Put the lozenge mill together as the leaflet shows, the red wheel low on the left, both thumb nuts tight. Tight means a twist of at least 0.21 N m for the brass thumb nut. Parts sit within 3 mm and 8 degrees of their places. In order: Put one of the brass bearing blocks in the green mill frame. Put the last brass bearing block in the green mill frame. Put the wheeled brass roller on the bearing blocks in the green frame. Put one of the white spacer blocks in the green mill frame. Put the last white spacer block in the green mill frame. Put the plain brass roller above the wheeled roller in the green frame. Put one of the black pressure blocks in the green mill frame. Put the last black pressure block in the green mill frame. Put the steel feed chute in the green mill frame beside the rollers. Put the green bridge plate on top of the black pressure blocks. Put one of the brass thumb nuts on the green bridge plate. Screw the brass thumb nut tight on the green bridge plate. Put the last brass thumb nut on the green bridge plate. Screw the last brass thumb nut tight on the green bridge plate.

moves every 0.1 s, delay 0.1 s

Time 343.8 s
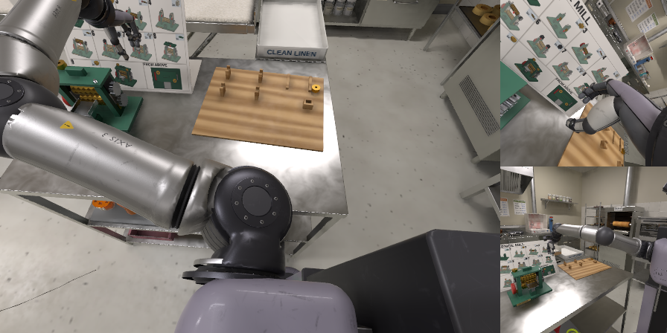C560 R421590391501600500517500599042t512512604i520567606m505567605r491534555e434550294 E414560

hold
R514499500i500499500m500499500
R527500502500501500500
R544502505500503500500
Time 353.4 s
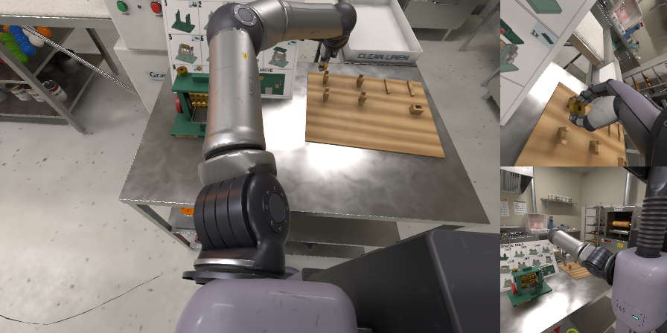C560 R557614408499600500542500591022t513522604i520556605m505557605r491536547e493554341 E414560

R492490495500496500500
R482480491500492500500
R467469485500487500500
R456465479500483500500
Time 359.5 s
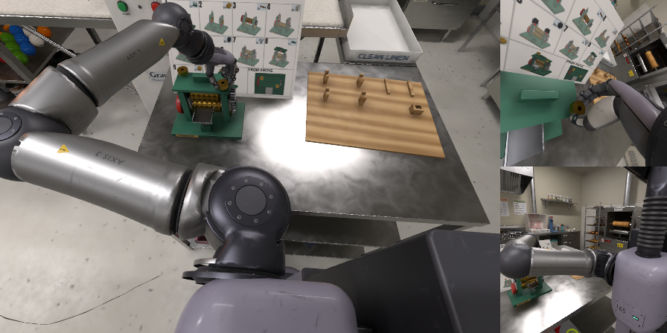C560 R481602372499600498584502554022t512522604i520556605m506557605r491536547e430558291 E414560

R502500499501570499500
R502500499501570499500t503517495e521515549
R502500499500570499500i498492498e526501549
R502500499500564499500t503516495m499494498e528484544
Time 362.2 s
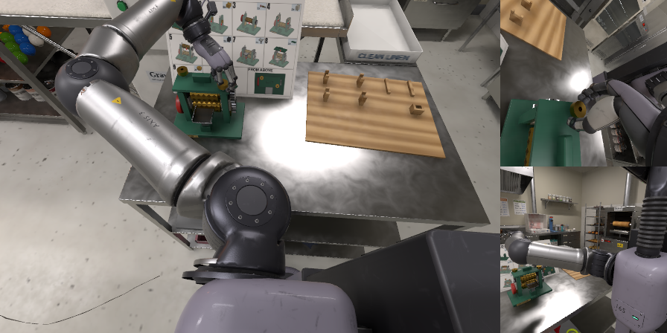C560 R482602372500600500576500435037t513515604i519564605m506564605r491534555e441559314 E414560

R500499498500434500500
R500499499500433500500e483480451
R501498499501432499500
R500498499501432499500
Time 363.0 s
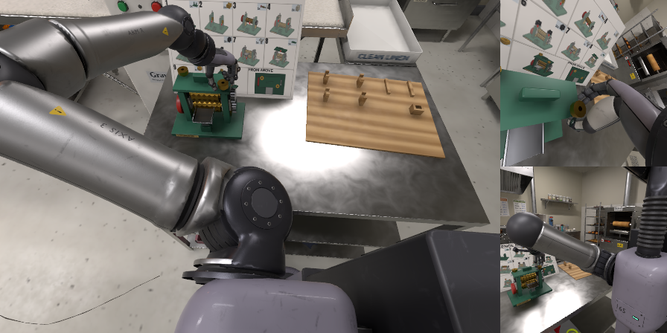C560 R482602373499600499570501571037t513515604i520564605m505564605r491534555e440535290 E414560

R501498499501445499500
R500499499501451499500e614448520
R499499498501463500500
R499500497500474500500e546489509
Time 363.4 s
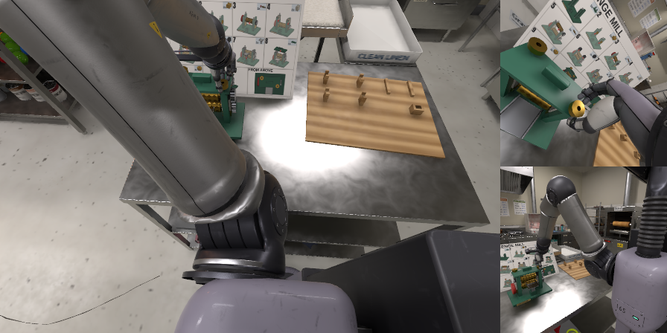C560 R482602372500600499515501599037t513515604i520564605m505564605r491534555e472509294 E414560

R499499498501481500500e516498505
R498499500501483500500
R498498501501484500500e505501505
R500498501501484500500e503501505
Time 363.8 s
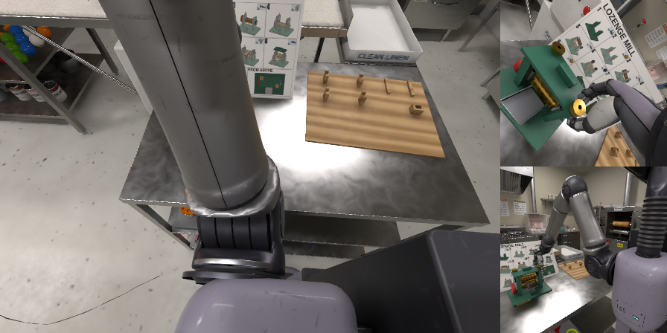C560 R482602372500600499489501599037t513515604i520564605m505564605r491534555e484506296 E414560

R500499500501485500500e501502505
R500499499501485500500e501502505
R499499499500483500500e499503506
R500499499500481500500t500501500i500499500m500499500e497504508
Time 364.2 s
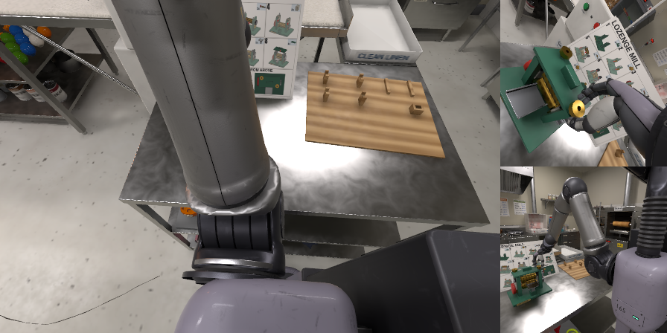C560 R482602372500600500471500596037t513515604i520564605m505564605r491534555e485507297 E414560

R500499499500484500500t500505500i500495500m500495500e494504508
R500500499500490500500i500494500e491504505
Rt500504500i500494500m500495500e489503503
Rt500504500i500496500m500496500e488503502
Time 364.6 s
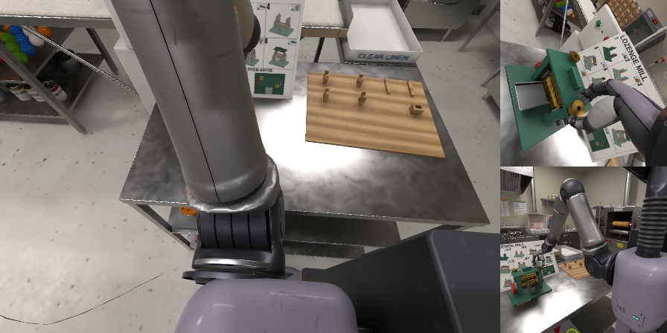C560 R482602372500600500454500589030t513518604i520560605m505560605r491534555e483508299 E414560

R500499499500514500500e464508495
R500499499500536500500t500506499i499496499m500497499e434519484
R499500499500551499500t501516495i498491497m499493497r500500498
R499500499500555499500t502524491i498486495m499489495
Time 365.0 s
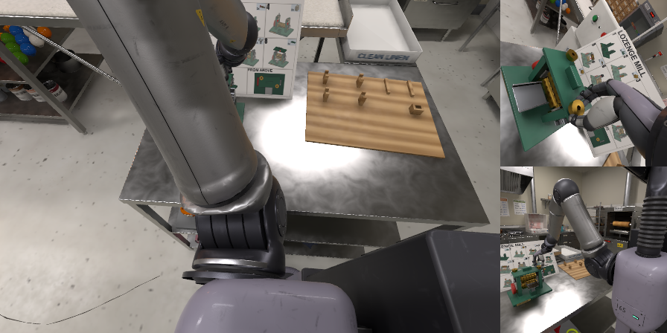C560 R482602372500600499466501594025t513520604i521557606m506557605r491534555e472510298 E414560

R500500499501552500500t503523492i498487496r500500498
R501499500501550500500m500489496r500500498
R501499500501551500500r500500498
R500500500500553500500t503520494i498489497m500491497r500500498
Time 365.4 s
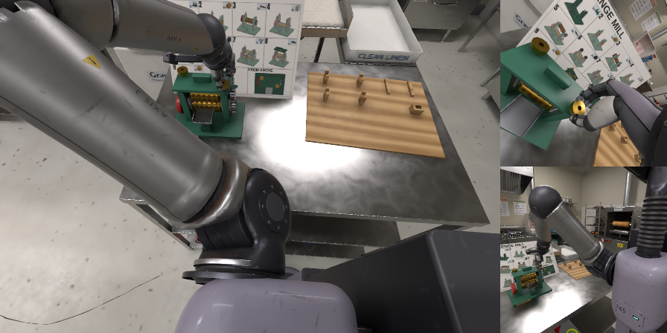C560 R482602372500600499526501597022t512522604i520556605m505556604r491534553e449523291 E414560

R501500499500559500500t503519494i499490497m500492497r500500498e454590502
R501500499500564499500t503516496i499492498m500494498r500500498
R501500499500569499500t503512497i499494499m500495499r500501498
R501500499500571499500t503510498i499495499m500496499r500501498e502550539
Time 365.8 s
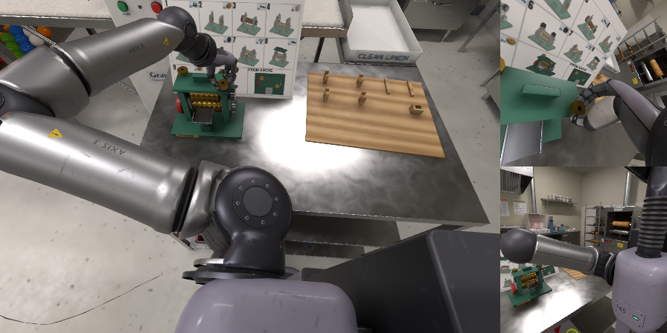C560 R482602373499600499579501562022t511521604i520555605m505556605r491534550e432551290 E414560

R501500499500571499500t503508498i499496499m500497499r500501498
R501500500500571499500t503507499
R501500500500571500500t503509498m500496499r500501499
R501500499500568500500t504513497i499493498m500494498e532489551
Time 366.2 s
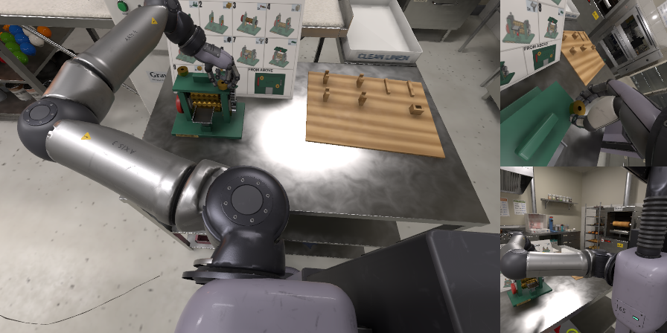C560 R482602373500600500599500486023t512521604i520556605m505557605r491535548e434564303 E414560

R501499499499554500500t504515496i499492498m500493498e530478539
R501499499499538501500t504516495m499492497e524476526
R500499499499521501500t504518495i498490498m499491497e516480514
R500499499500511501500
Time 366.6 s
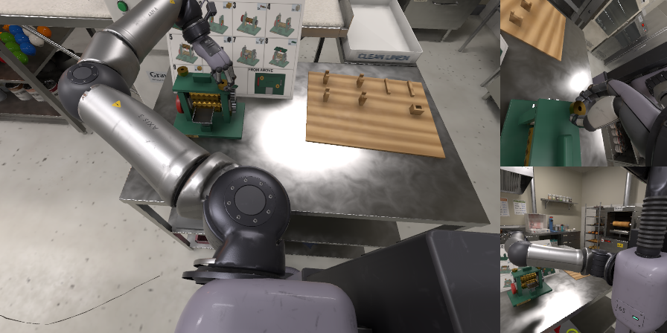C560 R482602372501600500570499428022t512521604i520555605m505556605r491536547e443560316 E414560

Rt504517495
Rt503515496i499492497m500493498
Rt502512497i499493498m501495498
R500500500500500501500t502510498i499495498m501496499
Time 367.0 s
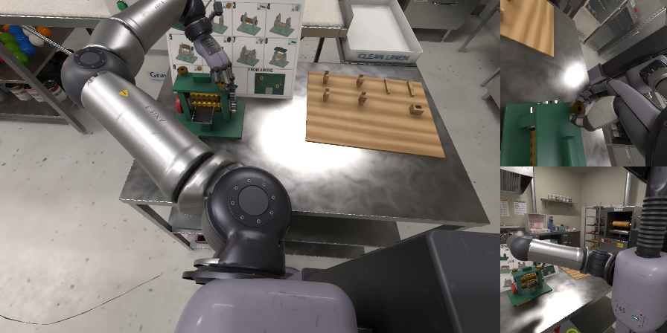C560 R482602372501600500562499422022t513521604i520555605m505556605r491536547e445557318 E414560

Rt502509498i499495499
hold
Rt501504499i500497499m500498499
Rt499500500i500499500m500499500
Rt500498500i500501500m500501500
Rt500497500i500503500m500503500
Rt500496500i500504500m500504500
R500499499t500495500i500507500m500506500r500499502
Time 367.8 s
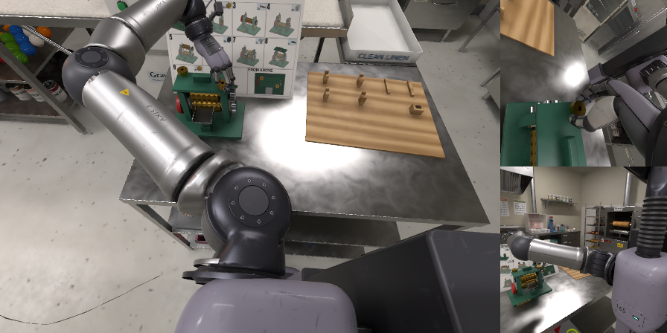C560 R482602372500600500562500422026t513519604i520557606m505558605r491536547e445557318 E414560

Rr500499504
Rt500498500r500499504
Rr500499505
Rr500499504
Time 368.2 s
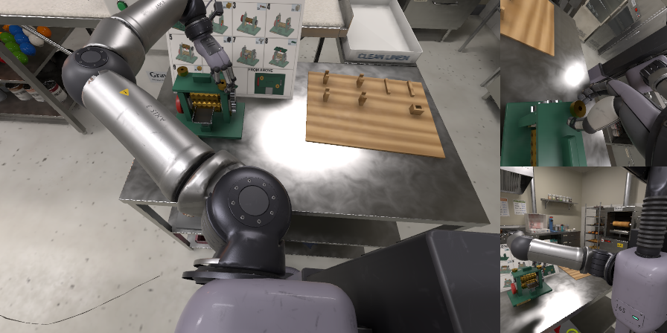C560 R482602372500600500562500422037t512515604i520564606m505564605r491535551e445557318 E414560

R500499499500488500500r500499503
R500499499500466500500
R500499498500447500500r500500501
R500499498501435500500
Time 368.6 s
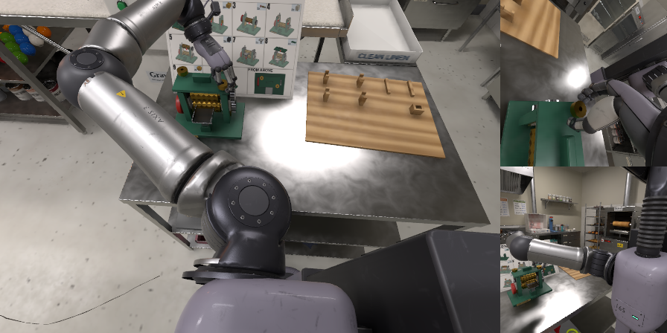C560 R482602372500600500572500431038t512514604i520564606m505564605r491534555e443556315 E414560

R500499498500431500500
R500499499500430500500
R500499499501430499500
R500498498501430499500
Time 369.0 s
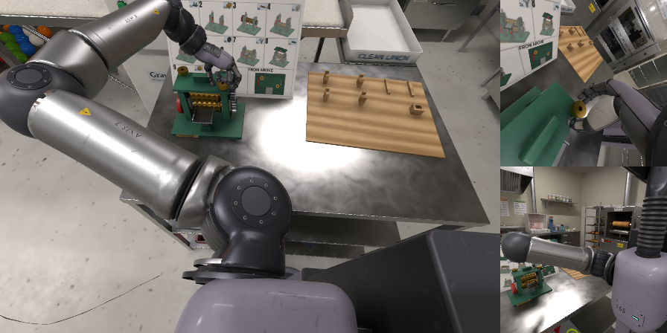C560 R482602373499600499600501500038t512514604i520564606m505564605r491534555e436550300 E414560

R500498498501430499500
R500498498501431500500
R501498499502434500500e580416502
R501498499502438500500
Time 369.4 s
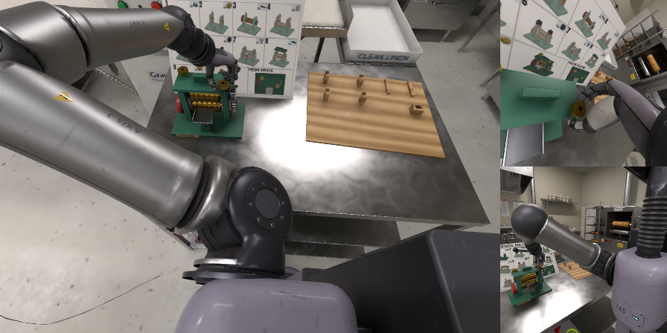C560 R482602373499600499569502572038t512514604i520564606m505564605r491534555e444529290 E414560

R501498499502443499500
R499499499502456499500e596464517
R499499498501471500500
R500501497499482499500e524495506
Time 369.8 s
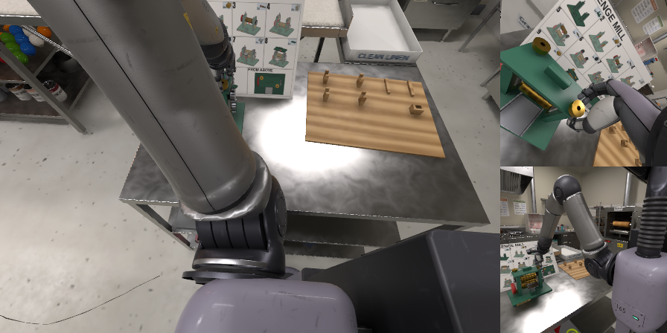C560 R482602373500600500510501599038t512514604i520564606m505564605r491534555e477508295 E414560

R499500498499487500500e502500503
R498498500501488500500e498501503
R498497501502488501500e506500503
R500498501502488500500e509500504
